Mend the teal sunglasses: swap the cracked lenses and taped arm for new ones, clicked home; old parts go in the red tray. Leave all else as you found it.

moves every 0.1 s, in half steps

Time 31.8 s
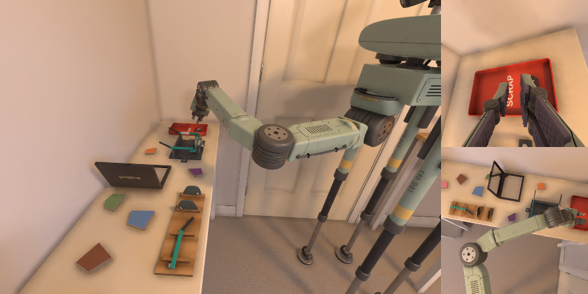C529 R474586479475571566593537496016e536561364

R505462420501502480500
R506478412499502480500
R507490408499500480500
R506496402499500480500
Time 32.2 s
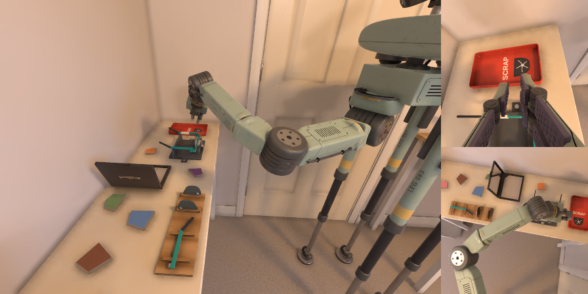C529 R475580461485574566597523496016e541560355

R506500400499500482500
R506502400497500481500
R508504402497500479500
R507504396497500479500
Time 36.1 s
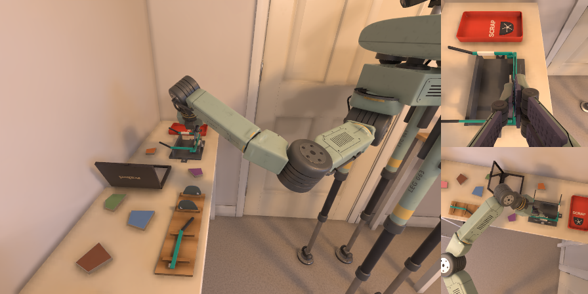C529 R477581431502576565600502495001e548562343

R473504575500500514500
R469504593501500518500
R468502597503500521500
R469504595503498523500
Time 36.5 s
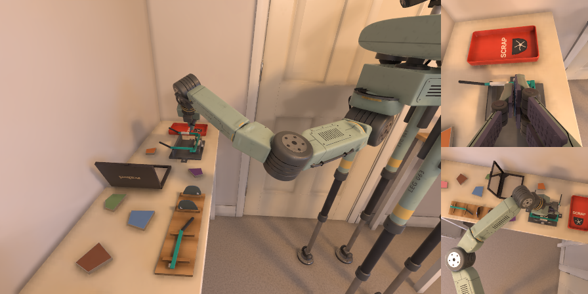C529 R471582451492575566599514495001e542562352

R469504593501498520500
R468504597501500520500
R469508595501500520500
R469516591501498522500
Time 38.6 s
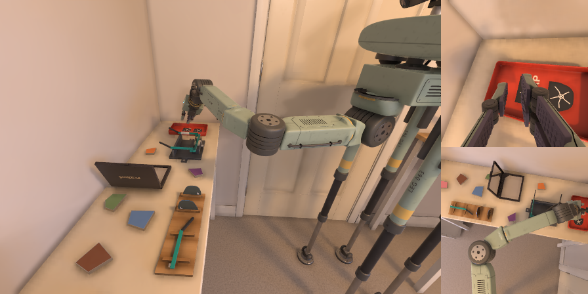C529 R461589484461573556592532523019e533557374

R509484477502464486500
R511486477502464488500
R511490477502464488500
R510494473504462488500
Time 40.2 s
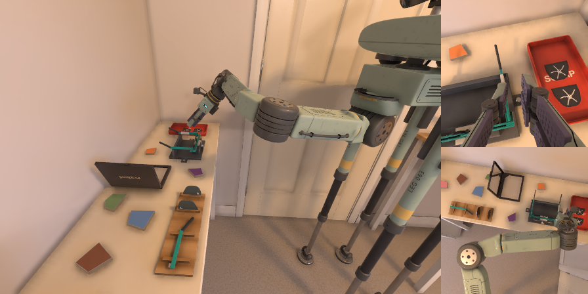C529 R471586461437577511522504598019e536544368

R512504475508464501500
R508502485506478501500
R503502494502492500500
hold
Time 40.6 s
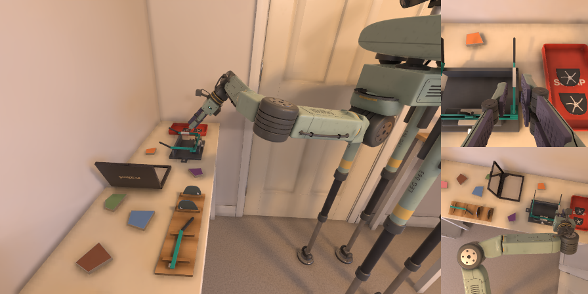C529 R473586457435576503504500600019e536544368

hold
R496520501
R490538501
R488540500
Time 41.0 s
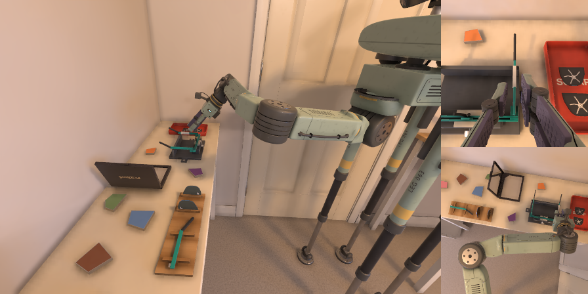C529 R471590457436576503504500600019e535546369

R492532501
R496518501
R498506500
hold
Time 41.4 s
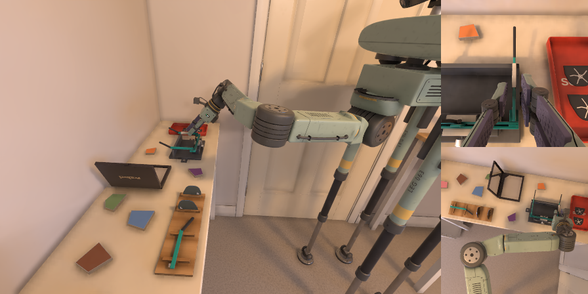C529 R470595457436576503504500600019e535549369

R500500500500500500481
hold
hold
hold
hold
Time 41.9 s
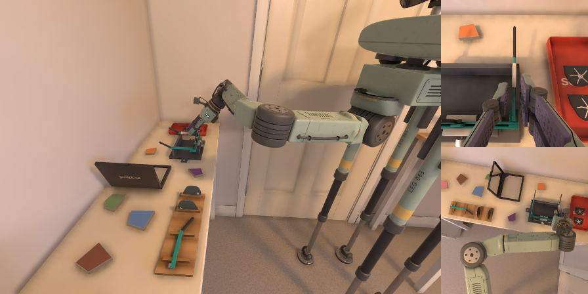C529 R470595457436576503504500600014e535549369

hold
hold
hold
hold
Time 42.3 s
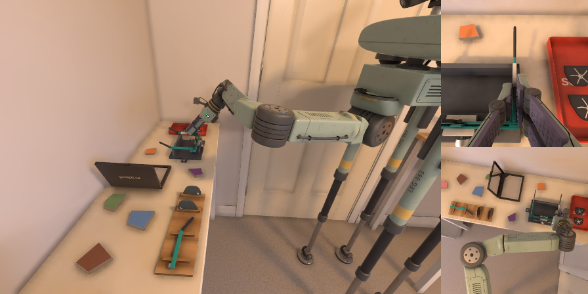C529 R470595457436576503504500600005e535549369

hold
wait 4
R502498500
hold
hold
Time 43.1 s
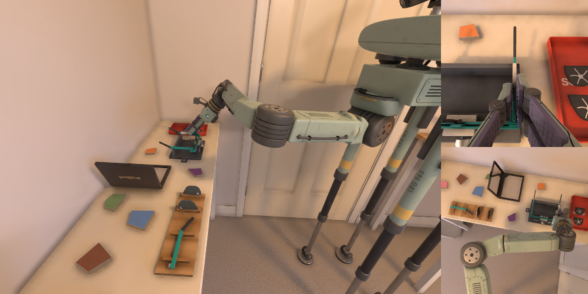C529 R470595457436576502504500600005e535549369

R502488500
R502478500
R502466500
R500470500
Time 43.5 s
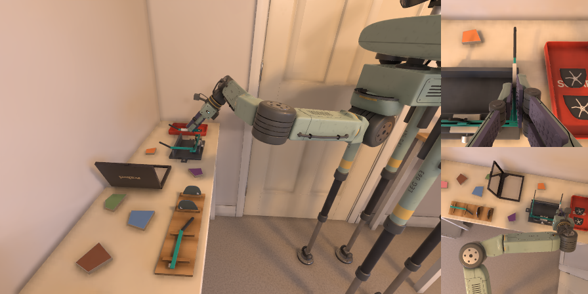C529 R471590458435576503504500600005e535547369

R498484500
R500494500
hold
hold
R501510538512500504500
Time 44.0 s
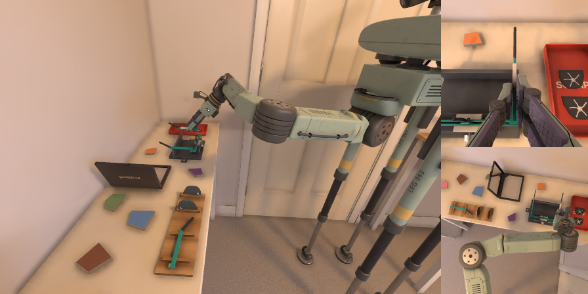C529 R471589458436576503504500600005e535546369

R503518579521502507500
R506524598525502508500
R506522598525502508500
R508526590525502508500
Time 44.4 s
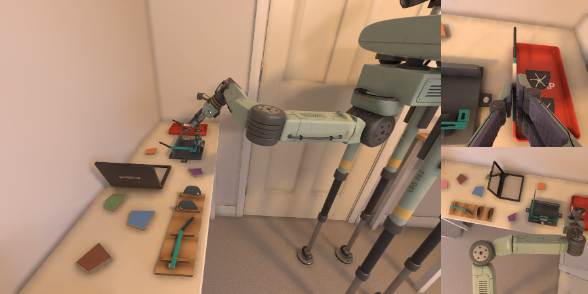C529 R471593476432572515505484599005e532553378

R505530579523500507500
R504538559518500504500
R502542541512502502510
R501528520
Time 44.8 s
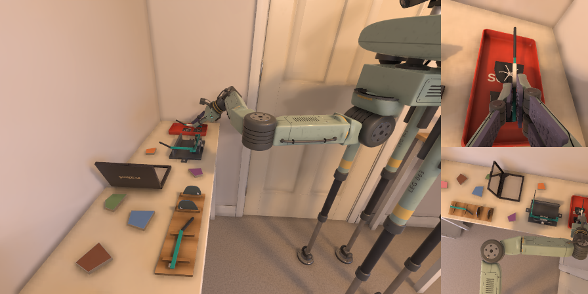C529 R472600489430567524506472596005e530561385

hold
hold
R500500498
hold
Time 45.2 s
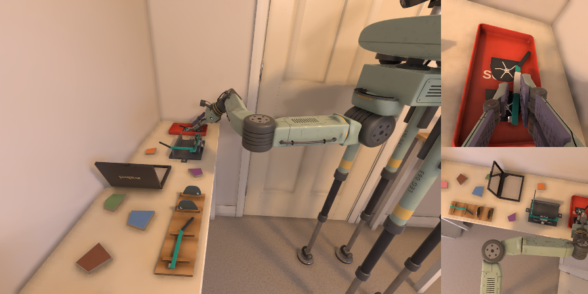C529 R472602490430567525507471595016e530562385

hold
hold
R500464486496504499504
R500430470490508499500
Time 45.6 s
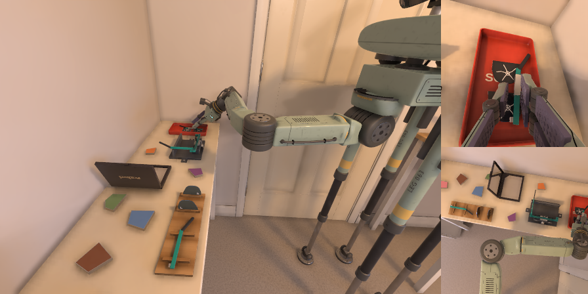C529 R472597488430567525509473596020e530560384

R503418452484512496500
R502430440481516493500
R501442423477520493500
R502458411477522493500
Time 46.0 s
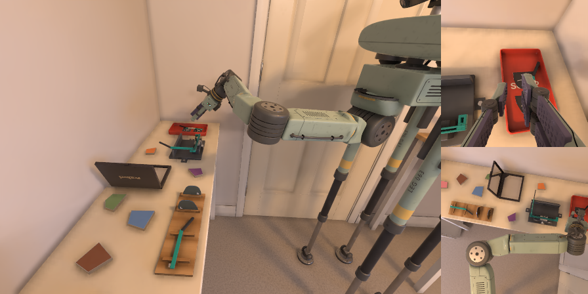C529 R473583474437574523520487597020e533549375

R503478404477522493500
R502492397477522493500
R503498393477522491500
R503500389477524491500
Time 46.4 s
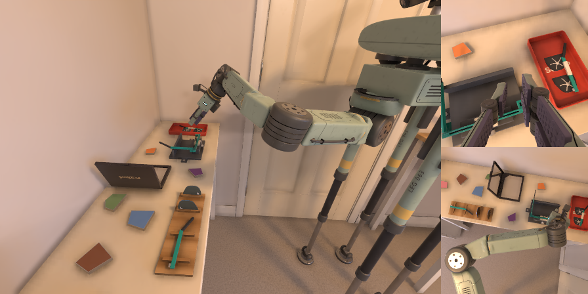C529 R474580452444581521536501593020e540545358

R503502391479524491500
R503502389479524491500
R503500391481524491500
R503500393481524491500
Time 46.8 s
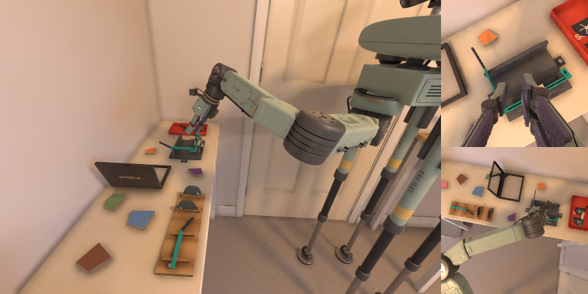C529 R475581428453587518553511584020e550544344

R503502393481526491500
R503502393481526489500
R503500393483526490500
R503500389483526490500
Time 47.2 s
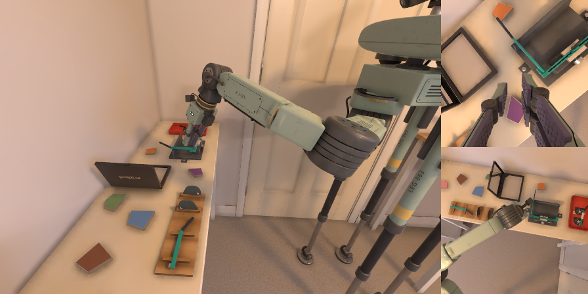C529 R475581405462592515569517571020e559544334

R503500393483526490500
R503502389483528490500
R503502391485528490500
R505500392485528490500
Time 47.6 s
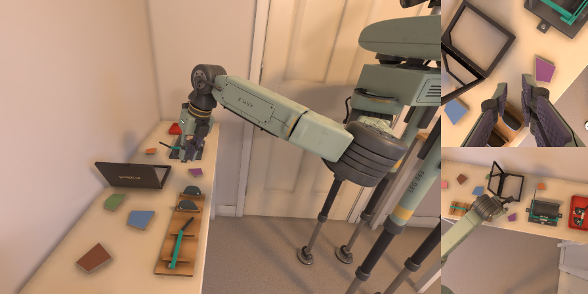C529 R476581382472595511583518553020e566544327

R505500394486528488500
R503500393488528488500
R503502393488528488500
R503502393488528488500
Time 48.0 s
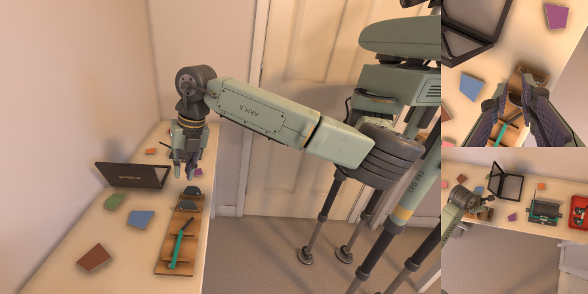C529 R477581358483598507593514533020e570543325

R503508393490528488500
R504518398490528488500
R503532404490528488500
R503542406492530487500
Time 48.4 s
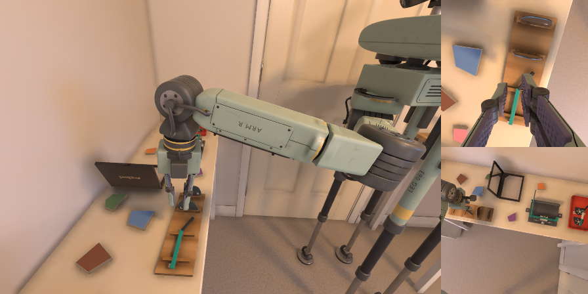C529 R478586337493600503599507512020e571543324

R503552409492530487500
R504554416491528489500
R501536450495518493500
R500512484
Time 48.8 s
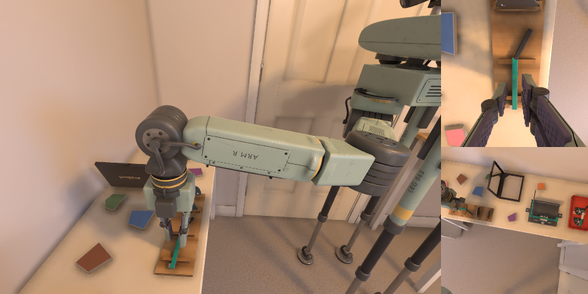C529 R479595322500600501600500495020e568547325

hold
hold
R500518500
R500534500
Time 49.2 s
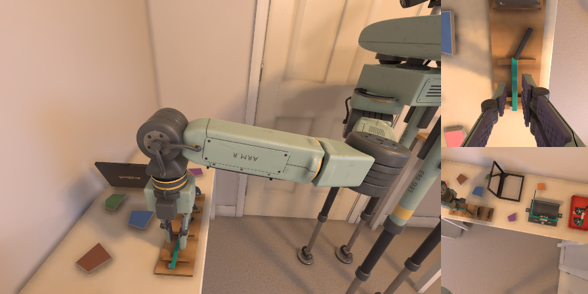C529 R479597322500600500600500495020e568547325

R500538500
R500530502
R500518502
hold
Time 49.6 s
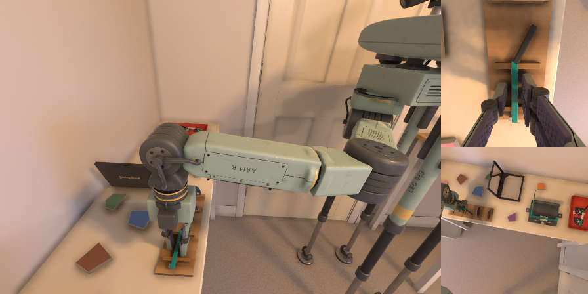C529 R479602323500600500600500495020e569551324

R500500500
R500500500500500500480
R500500500
hold
hold
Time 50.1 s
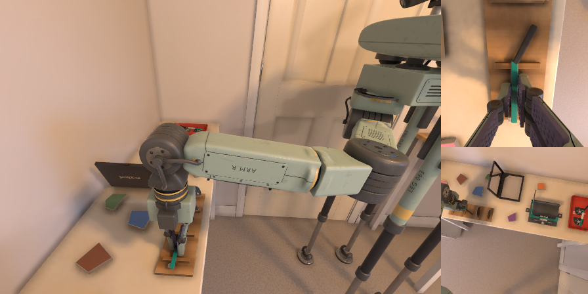C529 R479602323500600500600500495009e569551324

hold
hold
hold
hold
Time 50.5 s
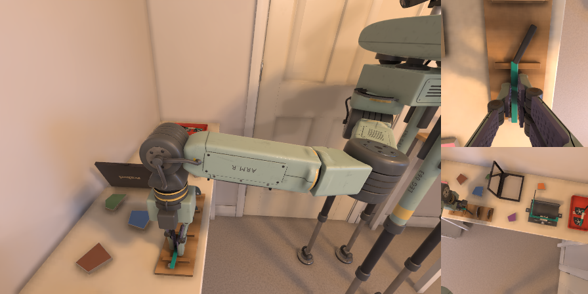C529 R479602323500600500600500495008e569551324

hold
hold
R500462500
R500428500
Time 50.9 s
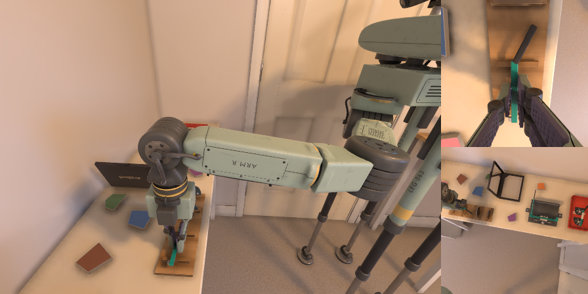C529 R479597323500600500600500495008e569549325

R500442500
R500482500
R500502500
hold
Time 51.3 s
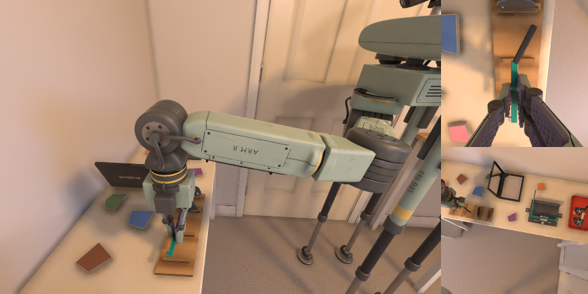C529 R479592323500600500600500495008e568545326

R499496506500498500500
R497484536500484500500e495498503
R494470572500468500500
R492468588498462500500
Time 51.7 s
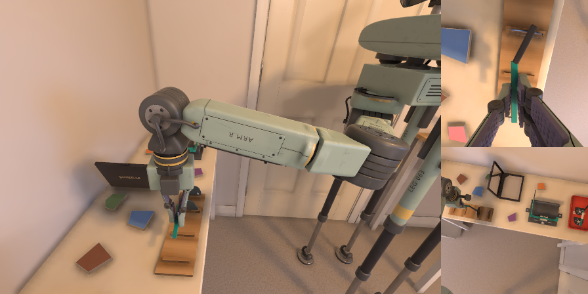C529 R478588333500600500599500511008e567544327

R491474592500462498500
R491484596500462498500
R491492596500462500500
R493498596500462500500
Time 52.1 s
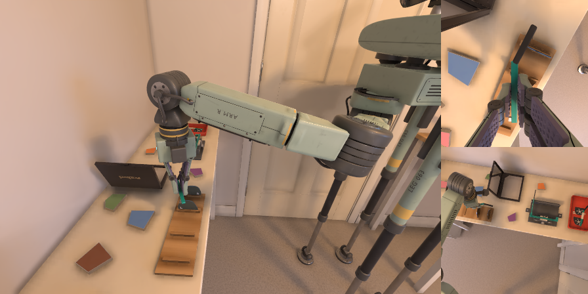C529 R476585353501600499592500538008e562542331

R492500598502460500500
R490500598502460500500
R491500596500462500500
R490500598500462498500
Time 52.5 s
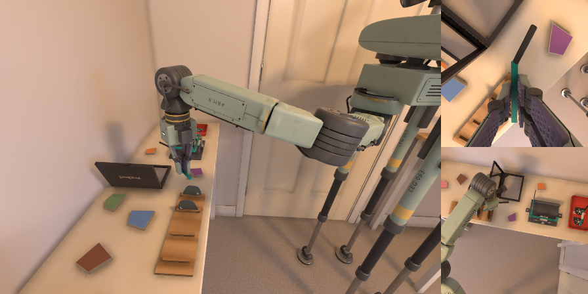C529 R474585374501600499578500563008e556540337

R490500600500460500500
R490500600500460500500
R492500598500462500500
R490500598500462500500
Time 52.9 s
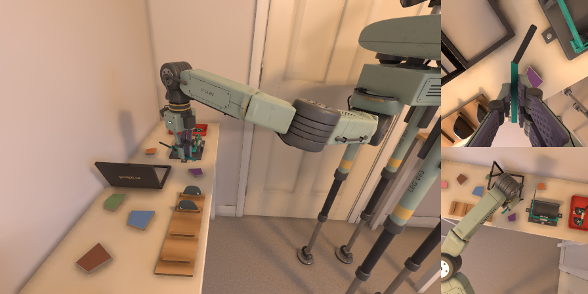C529 R472585395502600500556499583008e548539347

R490500600500460500500
R491500596500462500500
R493502594500462500500e467504560
R493508592500462500500
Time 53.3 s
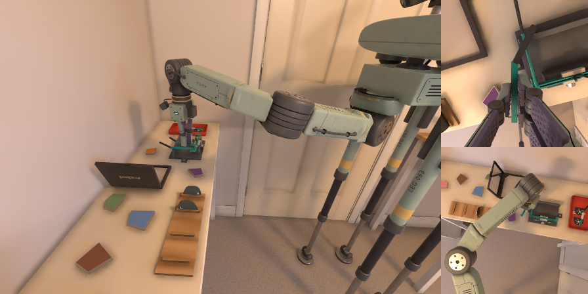C529 R470585416502600500530500595008e540538361

R492518586500462500500
R492528572500468500500
R494536558500472502500
R497538536500480502500
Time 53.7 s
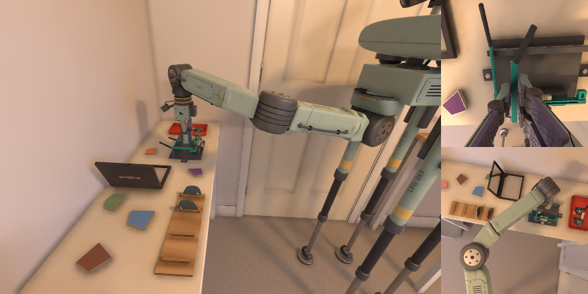C529 R468592431502600499508500600008e535540372

R499534520500488500513
R501522508
R500508502
hold
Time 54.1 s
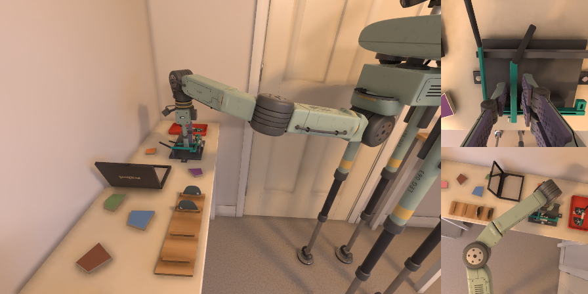C529 R469596432502600500504500600021e534543373

hold
hold
R500500500486500502500
R500500502471500502500
R501498506465502501500
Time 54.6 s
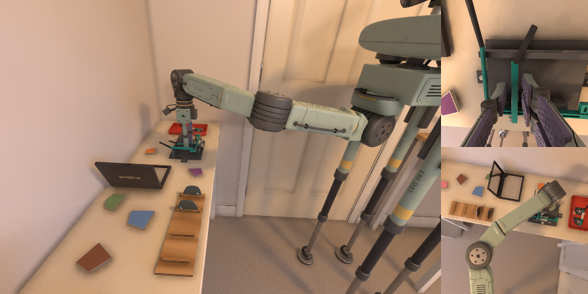C529 R469596433502599489504510599021e534541378

R499498504465502501500
R500498502465502501500
R499500504465500501500
R499502504465500503500e497490564
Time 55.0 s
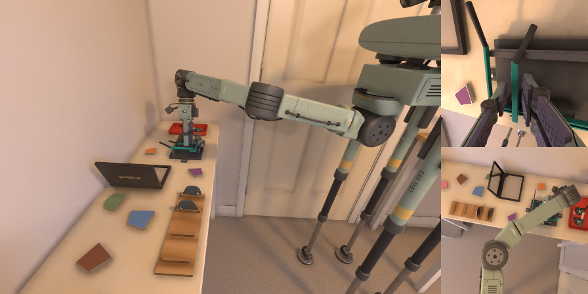C529 R469595433501593464505535593021e532538391

R501502504465502503500e501486565
R502500502465502501500
R499500504465500501500
R500502502467500501500e503508565
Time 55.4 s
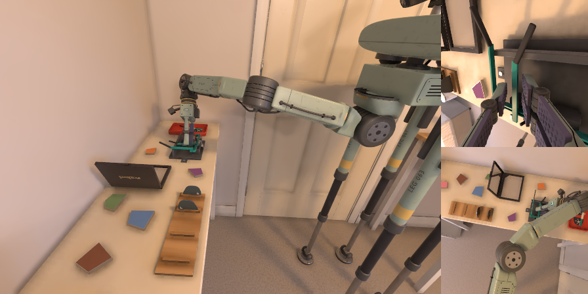C529 R468596434500581442505558581021e532538405

R502502502465502501500
R500500502465502503500e507514566
R499502504467502503500
R500502502480500501500
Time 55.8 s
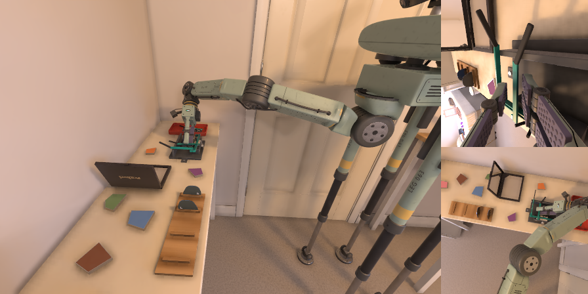C529 R469596434498565424505576564021e533541419

hold
hold
hold
R500500500500500500479
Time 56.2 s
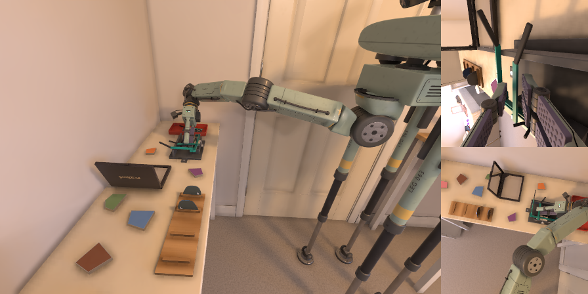C529 R469596434498562422505578562021e534542421

hold
hold
hold
hold
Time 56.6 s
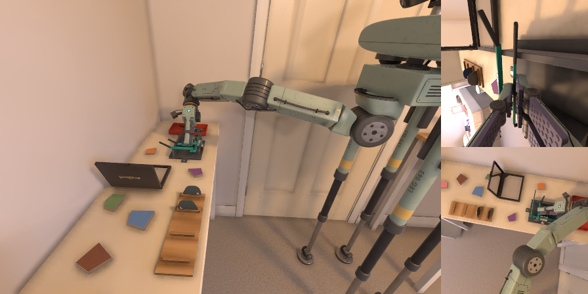C529 R469596434498562421505579562004e534542421

hold
hold
hold
hold
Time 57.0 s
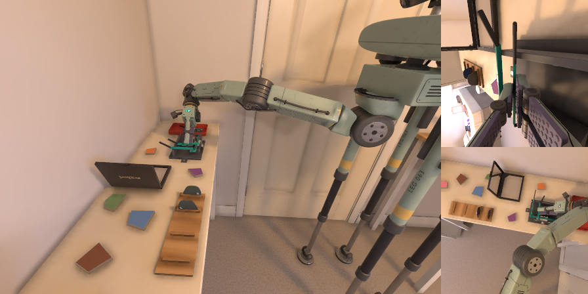C529 R469596434498562421505579562003e534542421

hold
R499488504508500501500
R499474508514502504500
R498464512522502505500
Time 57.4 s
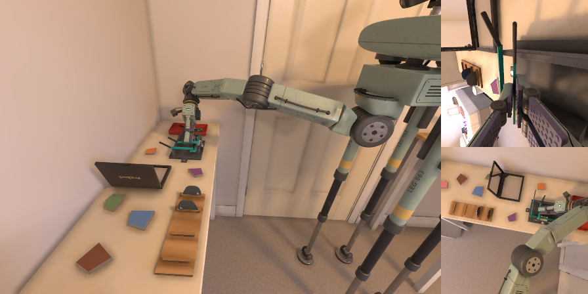C529 R468593435497566425504576565003e534539418

R498464516526502504500
R497466520530502504500
R495468523534502505500
R494474529536504505500
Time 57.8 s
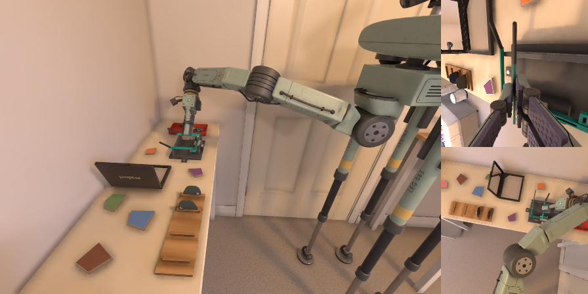C529 R468586439493580440503560580003e534531411

R495482536536504505500
R494494540534502505500
R492502543536502505500
R492510543536502505500
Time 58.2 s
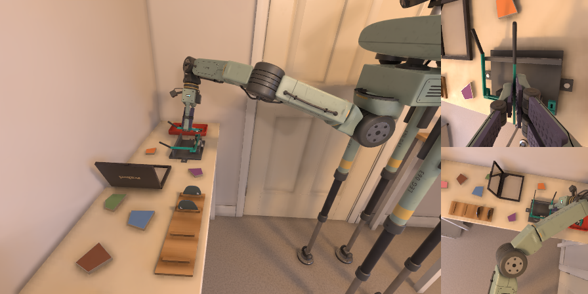C529 R466584448489592463503538593003e535529404

R494514544536502505500
R494520542534502505500
R493522537532504504500
R497514524522502501500
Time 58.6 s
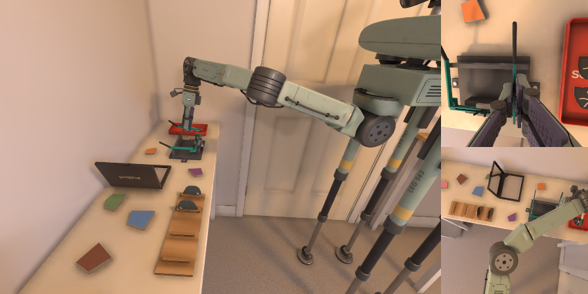C529 R465588457485598487504514599003e534531397

R499504508
hold
hold
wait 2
R500502498
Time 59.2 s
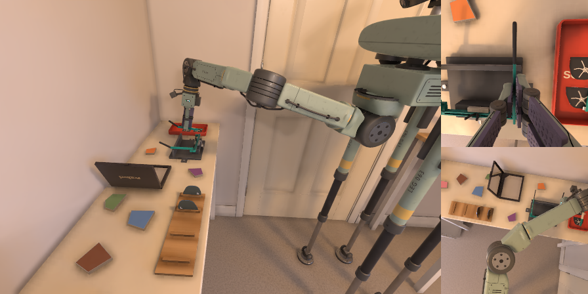C529 R465588458485598491504510599003e533532395

hold
hold
hold
R500512500
R500522500
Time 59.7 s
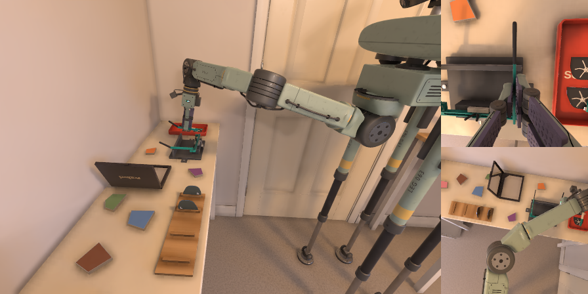C529 R465589458485598491504510599003e533532395

R500522500500500498500
R500514500
R500506502
R501504504
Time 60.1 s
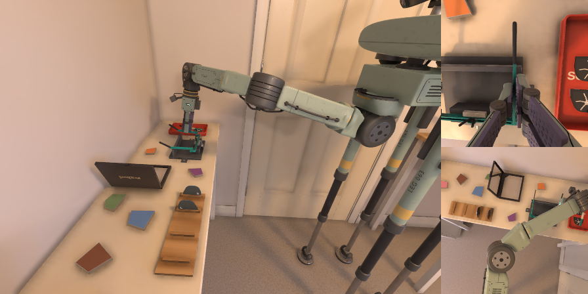C529 R465593458486599491504510599003e533534395

R504504503502500500500
R506504501506500499500
R502508498513500492500
R499512496516500486500
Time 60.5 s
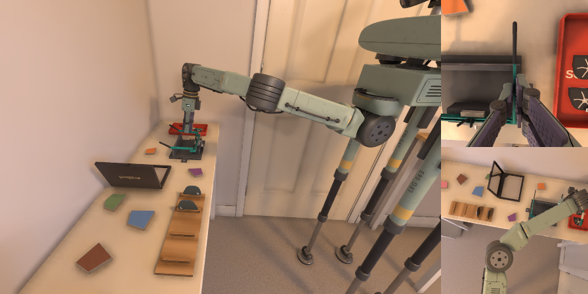C529 R465593458488599496504505600003e533534393

R498510498512500490500
hold
hold
R500494502493500505500
